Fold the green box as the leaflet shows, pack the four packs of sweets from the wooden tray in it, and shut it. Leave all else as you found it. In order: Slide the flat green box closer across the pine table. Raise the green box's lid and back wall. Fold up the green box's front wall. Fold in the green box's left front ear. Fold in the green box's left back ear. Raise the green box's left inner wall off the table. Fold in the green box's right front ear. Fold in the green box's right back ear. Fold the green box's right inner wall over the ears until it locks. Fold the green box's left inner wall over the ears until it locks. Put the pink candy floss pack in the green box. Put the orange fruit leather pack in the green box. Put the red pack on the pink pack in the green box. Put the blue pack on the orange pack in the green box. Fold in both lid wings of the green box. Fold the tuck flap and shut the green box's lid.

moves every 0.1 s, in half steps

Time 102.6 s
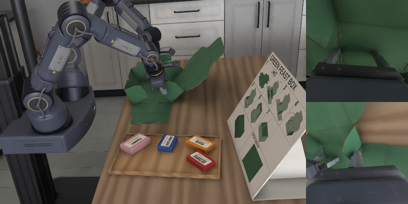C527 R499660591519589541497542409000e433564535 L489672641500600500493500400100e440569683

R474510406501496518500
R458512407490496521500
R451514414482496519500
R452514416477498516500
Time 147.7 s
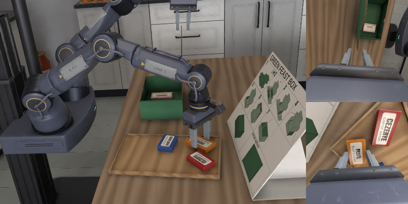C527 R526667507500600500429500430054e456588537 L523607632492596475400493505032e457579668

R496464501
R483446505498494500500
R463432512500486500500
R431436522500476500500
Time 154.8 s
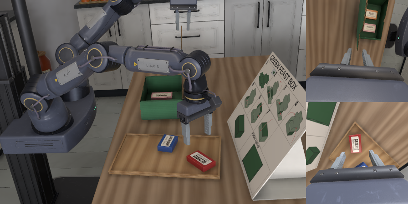C527 R522648483500600500419500442072e453592523 L523607632492596475400493505032e457579668

hold
hold
hold
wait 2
R497496504
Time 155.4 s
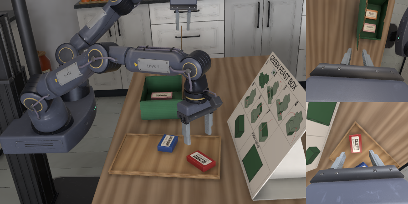C527 R522648483500600500419500442072e454592523 L523607632492596475400493505032e457579668

hold
hold
hold
R498512500
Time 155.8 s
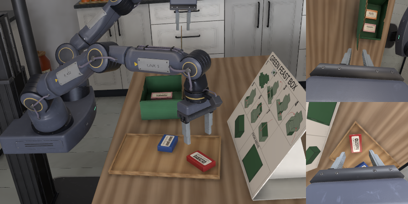C527 R522648484500600500419500442072e454592523 L523607632492596475400493505032e457579668

R500530500
R504552501500502500500
R506566499
R504562499
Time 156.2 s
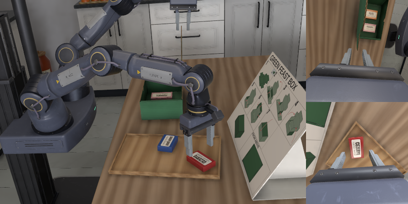C527 R523660483500600500418500442072e455595523 L523607632492596475400493505032e457579668

R502552500
R498534502
R498520500
R498508500
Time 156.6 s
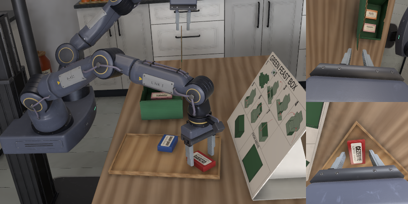C527 R524667483500600500418500442072e456597523 L523607632492596475400493505032e457579668

hold
hold
R498496502500502500475
hold
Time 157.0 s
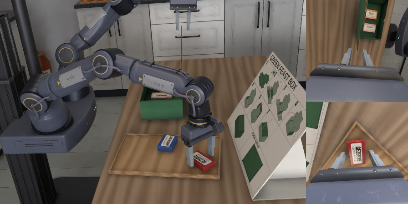C527 R524667483500600500418500443072e457597523 L523607632492596475400493505032e457579668

hold
hold
hold
hold
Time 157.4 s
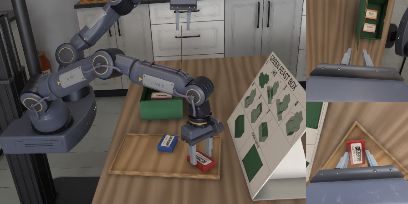C527 R524667483500600500418500443049e457597523 L523607632492596475400493505032e457579668

hold
hold
R498482502
R493462503500498500500
R481440507500490500500
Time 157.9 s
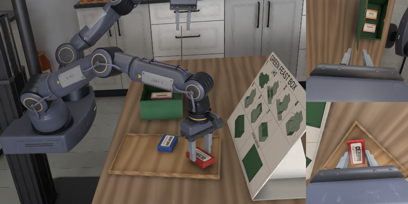C527 R523662483500600500419500442049e456596523 L523607632492596475400493505032e457579668

R461428511500482500500
R434436518500470500500
R410450526500456500500e431394534
R398456536500450500500
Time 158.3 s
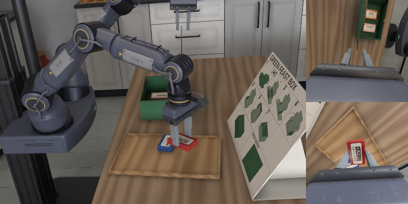C527 R507650488500600500437500422049e445577528 L523607632492596475400493505032e457579668

R396460544500450500500
R414468560500456500500
R438474574500464502500
R465484593500472502500
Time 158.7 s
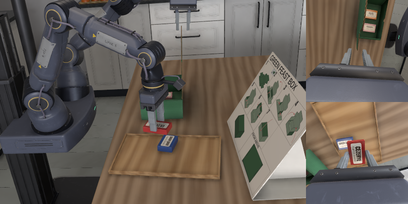C527 R491644502500600500464500407049e425559533 L523607632492596475400493505032e457579668

R484492613500480500500
R497496619500488500500
R504498625500490502500
R507500627502490502500
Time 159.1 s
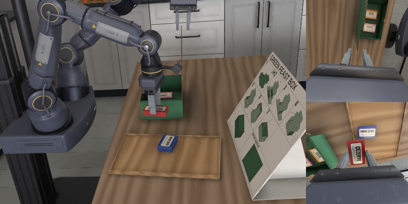C527 R491643529500600499474499404049e419555540 L523607632492596475400493505032e457579668

R506502625502490500500
R505502627500490500500
R507500627500490500500e512504555
R507500629500490500500
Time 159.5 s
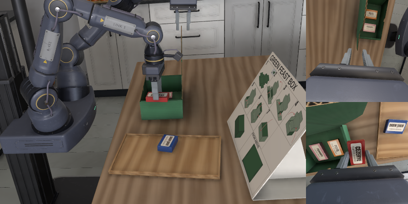C527 R493644557500600499481499402049e420554550 L523607632492596475400493505032e457579668

R506500625502490500500
R506500623502490498500
R506502623500490498500
R508502625500490500500
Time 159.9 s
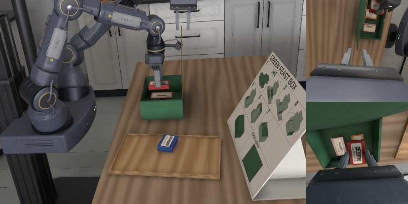C527 R495644584500600499489499401049e423557562 L523607632492596475400493505032e457579668

R508500615502492500500
R504500592502494500500
R500498555500496500500
R501498529
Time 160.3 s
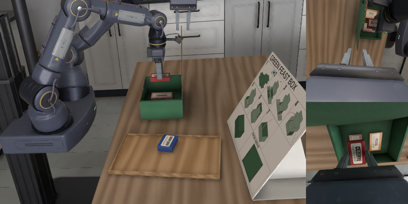C527 R496645601500600499493499400049e427561572 L523607632492596475400493505032e457579668

hold
hold
hold
hold
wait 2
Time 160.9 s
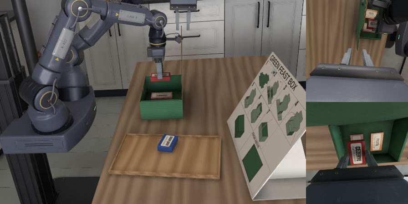C527 R496645602500600500493500400049e427561573 L523607632492596475400493505032e457579668

R499500496
hold
hold
hold
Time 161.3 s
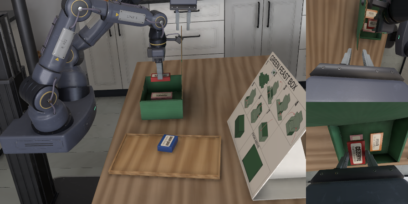C527 R496645602500600500493500400049e427561573 L523607632492596475400493505032e457579668

R496510497
R498524498
R498548500e512512514
R498564500e517516519
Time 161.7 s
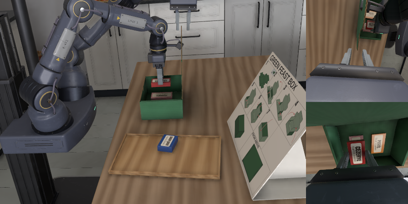C527 R496653602500600500493500400049e429563574 L523607632492596475400493505032e457579668

R498560500
R498546498
R498528500
R498514500500500498515
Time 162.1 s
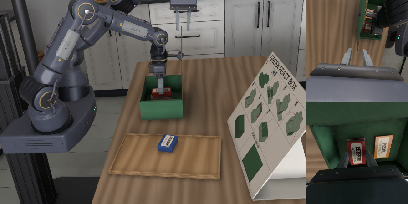C527 R496662602500600500493500400049e432565577 L523607632492596475400493505032e457579668

hold
R498500498
R498498498
hold
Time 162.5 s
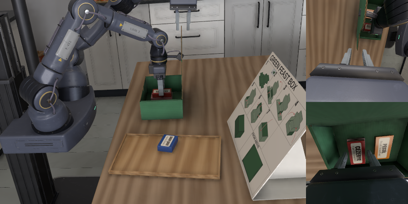C527 R496663602501600500493500400064e432565577 L523607632492596475400493505032e457579668

hold
hold
hold
R498482500
R498460498
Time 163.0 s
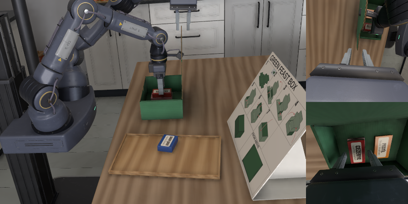C527 R496660602500600500493500400064e431565576 L523607632492596475400493505032e457579668

R497436491500498500500
R496426479500494502500
R494440446500486500500
R491466413500480500504
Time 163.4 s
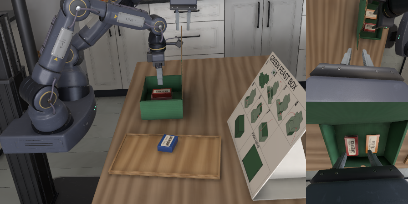C527 R495647594501600500500500400064e427560570 L523607632492596475400493505032e457579668

R491484393500476500500
R490494384500474500506
R491496381500472500500
R491496382500472500500
